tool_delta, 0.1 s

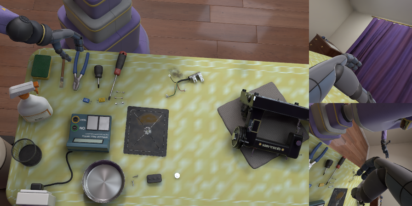R -188 1034 543, 45 79 -41, 59 8 81, 33, tips 17 16 105, 26 65 106, 7 65 106. L 278 975 870, -52 4 -85, -82 23 52, 83, tips 17 11 104, 26 -92 107, 7 -92 107. Camera 1302, 7 94 34, 100 -7 0

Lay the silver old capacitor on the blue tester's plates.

R494511515500498518500t500500500i500500500m500500500 L500500500
